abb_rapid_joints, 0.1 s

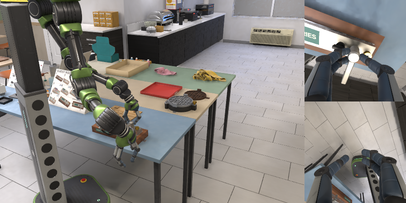R joints 99 22 72 40 -97 87, 69 -739 204, 0 0 -100, -100 4 0, 30, tips 0 -24 146, 12 23 147, -12 23 146. L joints -62 28 46 -9 -36 -165, 368 -300 112, -3 1 -100, 61 -79 -3, 20, tips 0 17 143, 12 -20 146, -12 -20 146. Torso joints 817. Base. Camera -406 -1579 902, 54 74 -40, 80 -60 -2
T_ROB_R: MoveAbsJ [99.1,22.0,71.5,40.2,-96.9,86.8], vmax, fine, tool0;
T_ROB_R: g_MoveTo 30.1;
T_ROB_R: Set_thumb [0.0,-23.9,145.7];
T_ROB_R: Set_index [11.5,23.5,146.8];
T_ROB_R: Set_middle [-11.5,23.1,146.2];
T_ROB_L: MoveAbsJ [-61.7,28.0,46.4,-8.6,-36.3,-165.3], vmax, fine, tool0;
T_ROB_L: g_MoveTo 20.1;
T_ROB_L: Set_thumb [0.0,17.2,143.4];
T_ROB_L: Set_index [11.5,-19.8,146.3];
T_ROB_L: Set_middle [-11.5,-20.2,145.7];
Set_torso [816.5];
Set_base [0.0,0.0,0.0];

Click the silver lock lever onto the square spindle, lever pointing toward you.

T_ROB_R: MoveAbsJ [99.2,21.9,71.9,40.3,-97.1,86.9], vmax, fine, tool0;
T_ROB_R: g_MoveTo 30.3;
T_ROB_R: Set_thumb [0.0,-23.8,145.7];
T_ROB_R: Set_index [11.5,24.1,146.7];
T_ROB_R: Set_middle [-11.5,23.2,146.2];
T_ROB_L: MoveAbsJ [-61.8,27.2,48.2,-8.4,-37.4,-165.4], vmax, fine, tool0;
T_ROB_L: g_MoveTo 5.1;
T_ROB_L: Set_thumb [0.0,-0.5,136.3];
T_ROB_L: Set_index [11.5,-1.6,140.1];
T_ROB_L: Set_middle [-11.5,-3.5,140.2];
Set_base [0.1,-0.2,0.0];
